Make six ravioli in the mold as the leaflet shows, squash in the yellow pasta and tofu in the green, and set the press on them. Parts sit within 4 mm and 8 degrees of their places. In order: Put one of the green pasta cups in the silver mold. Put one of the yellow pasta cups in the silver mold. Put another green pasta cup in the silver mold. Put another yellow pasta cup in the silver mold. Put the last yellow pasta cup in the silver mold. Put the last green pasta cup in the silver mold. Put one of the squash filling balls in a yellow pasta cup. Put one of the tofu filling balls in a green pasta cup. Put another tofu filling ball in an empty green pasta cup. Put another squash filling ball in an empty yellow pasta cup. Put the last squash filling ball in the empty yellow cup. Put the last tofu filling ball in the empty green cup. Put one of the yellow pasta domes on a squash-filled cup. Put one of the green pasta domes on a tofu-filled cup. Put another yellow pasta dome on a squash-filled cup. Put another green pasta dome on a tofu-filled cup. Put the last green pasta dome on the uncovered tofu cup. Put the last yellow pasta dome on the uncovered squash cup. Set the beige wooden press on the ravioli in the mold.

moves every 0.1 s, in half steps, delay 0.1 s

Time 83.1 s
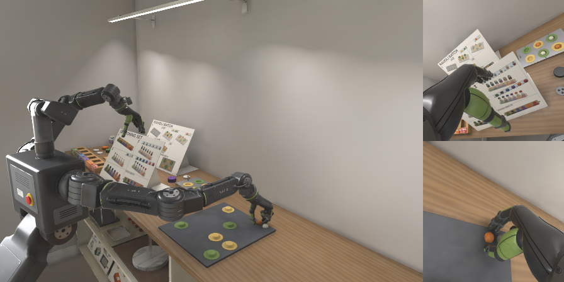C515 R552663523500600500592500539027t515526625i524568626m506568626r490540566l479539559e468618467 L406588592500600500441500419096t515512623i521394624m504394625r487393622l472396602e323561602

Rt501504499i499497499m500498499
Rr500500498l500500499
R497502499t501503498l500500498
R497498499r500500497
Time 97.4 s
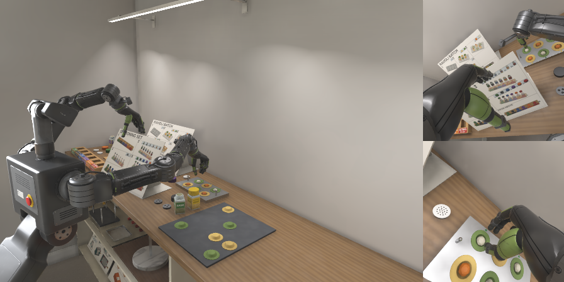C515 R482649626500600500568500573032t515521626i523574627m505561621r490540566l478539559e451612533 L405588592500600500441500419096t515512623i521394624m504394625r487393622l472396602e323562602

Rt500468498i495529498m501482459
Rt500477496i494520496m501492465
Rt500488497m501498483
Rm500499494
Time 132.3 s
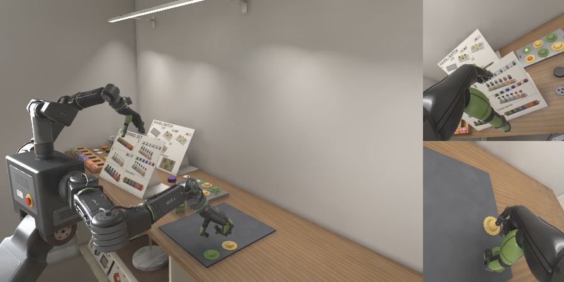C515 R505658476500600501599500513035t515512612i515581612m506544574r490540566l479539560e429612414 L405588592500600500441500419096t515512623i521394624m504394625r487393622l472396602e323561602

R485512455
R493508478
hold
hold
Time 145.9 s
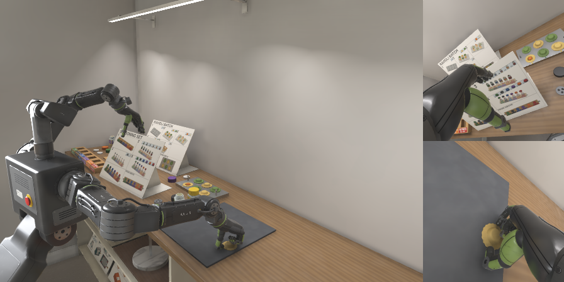C515 R519668484500600501586500552030t516516607i516579608m506544573r490541565l479539559e440608422 L405588592500600500441500419096t515512623i521394624m504394625r487393622l472396602e323561602

Rm500500497r500500497l501501497
Rm500500497r500500497
R498500501
R498494501m500500497r500500497l500500498
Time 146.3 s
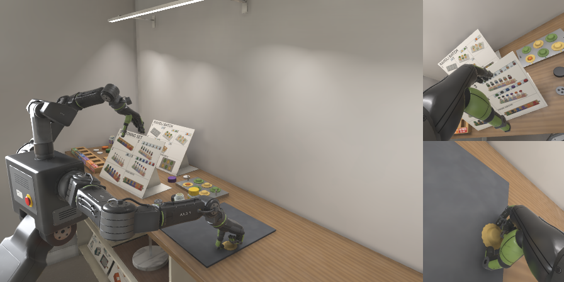C515 R519668484500600501586500552030t516516607i516579608m506544569r490541562l479540556e440608422 L405588592500600500441500419096t515512623i521394624m504394625r487393622l472396602e323561602

R498488501
R498478501t500504500m500500497r500501497l500501498
R497464502500498500500
R494450506500494500500
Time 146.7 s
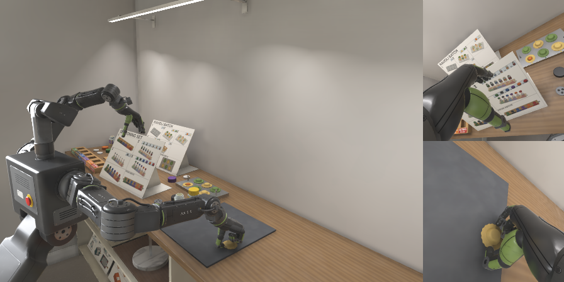C515 R519664484499600501585500552030t516516608i516578608m506544566r490541558l478541553e440608422 L405588592500600500441500419096t515512623i521394624m504394625r487393622l472396602e323561602

R489434524500486500500m500501499r500501499l500501499
R481424548500480500500
R471434573500476500500
R465448589500474500500
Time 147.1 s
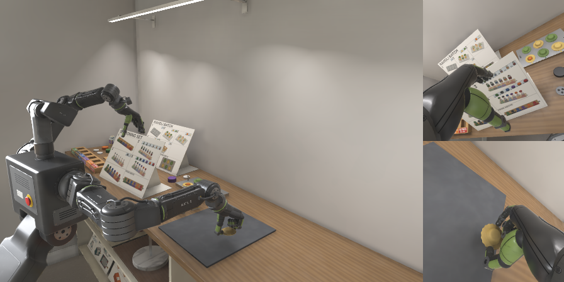C515 R516651491499600501579500561030t516516608i516578608m506545565r490542558l478542552e443608424 L405588592500600500441500419096t515512623i521394624m504394625r487393622l472396602e322561602

R464458595500474500500
R462464596500474500500
R462470596500474500500
R461476599500474500500
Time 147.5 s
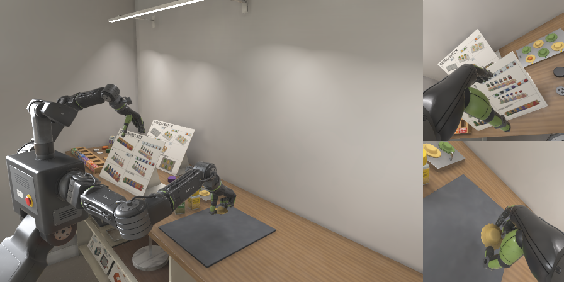C515 R507642514499600501563500577030t516516608i516578608m506545565r490542558l478542552e451612433 L405588592500600500441500419096t515512623i521394624m504394625r487393622l472396602e323561602

R462482600500474500500
R461488599500476500500
R461494599500476500500
R461496599500474500500e536510570
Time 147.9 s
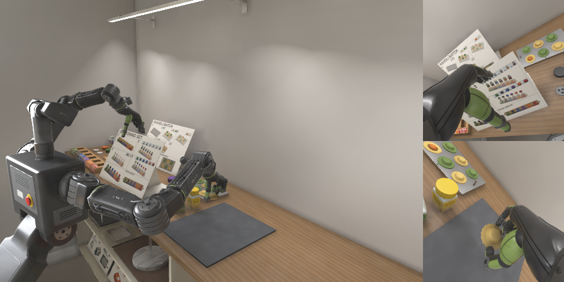C515 R500640533499600500550500587030t516516608i516578608m506545565r490542558l478542552e461616447 L405588592500600500441500419096t515512623i521394624m504394625r487393622l472396602e323561602

R461498599500474500500e530506573 Le506502501
R461498599502476499500
R459498598502476499500
R459496598502474499500
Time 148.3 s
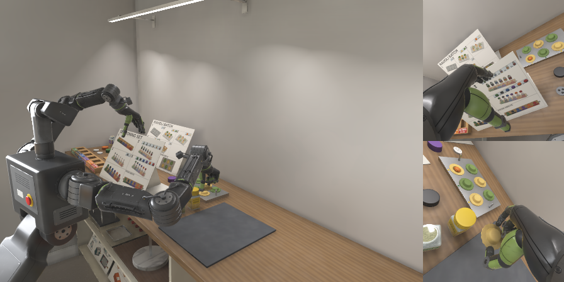C515 R492640554499600500532500595030t516516608i516578608m506545565r490542558l478542552e467618464 L406589592500600500441500419096t515512623i521394624m504394625r487393622l472396602e323562602

R461500599500474500500
R461502599500474500500
R461508599502474499500
R460512597502476499500
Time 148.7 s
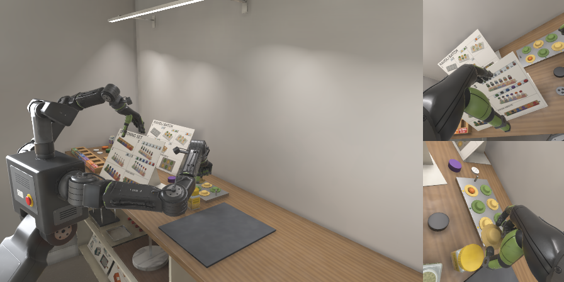C515 R484641576499600500513500599030t516516608i516578608m506545565r490542558l478542552e469619484 L406588592500600500441500419096t515512623i521394624m504394625r487393622l472396602e323561602

R460518597500476500500e491504589
R462524596500474500500e485504591
R462530593502474499500e480504591
R463534590502476499500
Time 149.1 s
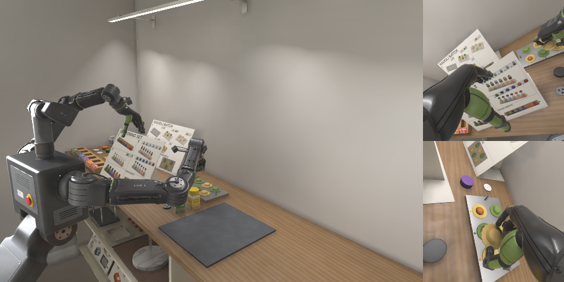C515 R476646597499600499494501600030t516516608i516578608m506545565r490542558l478542552e466620504 L405588592500600500441500419096t515512623i521394624m504394625r487393622l472396602e323561602

R464544585502476499500
R469556574502476499500
R480554546502480499500
R490544521500486500500
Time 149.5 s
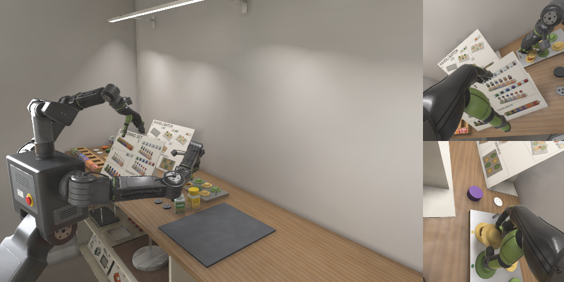C515 R469656614500600500476500597030t516516608i516578608m506545565r490542558l478542552e459624520 L405589592500600500441500419096t515512623i521394624m504394625r487393622l472396602e323561602

R496524505500492500500
hold
R497496499502500499500
hold
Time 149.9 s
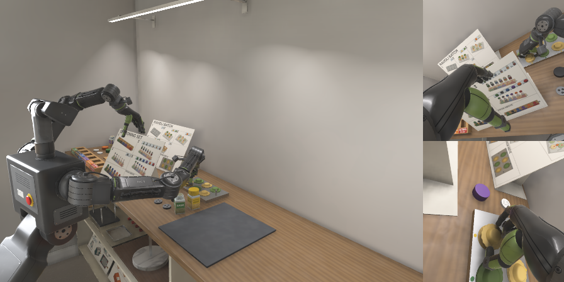C515 R469661616500600499471500596030t516516608i516578608m506545565r490542558l478542552e458625522 L405588592500600500441500419096t515512623i521394624m504394625r487393622l472396602e323561602

R497498499
R496504498
R493508497502502499500
R496510498
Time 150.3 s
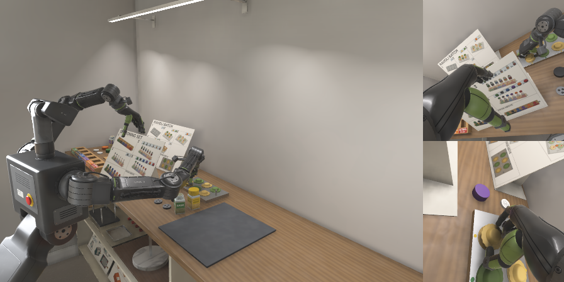C515 R468662616500600500471500596030t516516608i516578608m506545565r490542558l478542552e459626521 L405588592500600500441500419096t515512623i521394624m504394625r487393622l472396602e323561602

R496508498500500500500t500503499
Rt500501500i500499500
R497496499t500499502i500501502
R497492499t499498503i499503504
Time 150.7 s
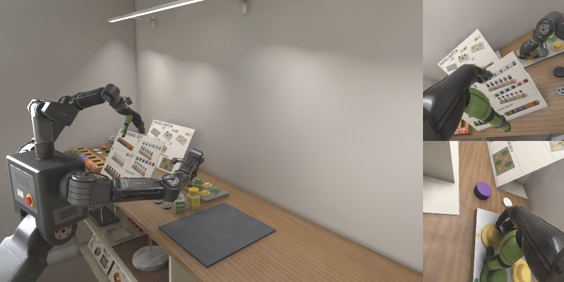C515 R468664615500600500471500596030t516516608i516578609m506545565r490542558l478542552e459627521 L405588592500600500441500419096t515512623i521394624m504394625r487393622l472396602e323561602

R497488499t499498503
R497480499t500498502m500499504r500498503l500499502
R497468499t500498501m500500506r500497504l501498505
R497446499m500500506r500499506l500499504
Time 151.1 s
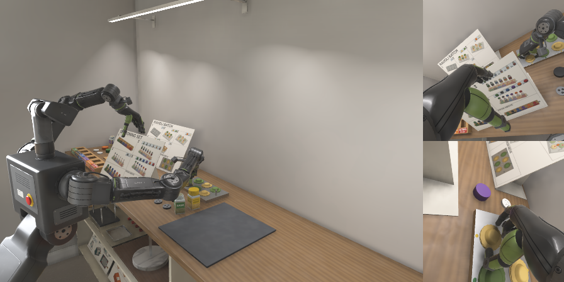C515 R468660615500600500472500596034t515513611i515581612m506544568r490540560l478540554e459625521 L405588592500600500441500419096t515512623i521394624m504394625r487393622l472396602e323561602

R497424499m500500505l500500503
R497410499t500499500m500499504r500501503l500500502
R497404499r500500502
R497406499r500500502
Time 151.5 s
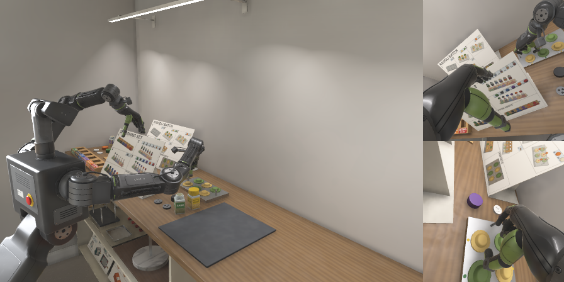C515 R468642616500600500472500596035t515512612i515581612m506543574r490540565l478540558e458616524 L405588592500600500441500419096t515512623i521394624m504394625r487393622l472396602e323561602

R496412498l500500501e488440518
R496434498e488452515
R499456498
R497478499l501499501
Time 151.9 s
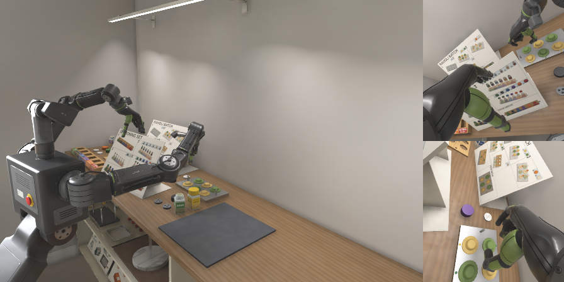C515 R468628615500600500472500596035t515512612i515581612m506543574r490540566l478540559e455607526 L405588592500600500441500419096t515512623i521394624m504394625r487393622l472396602e323561602

hold
hold
hold
hold
hold
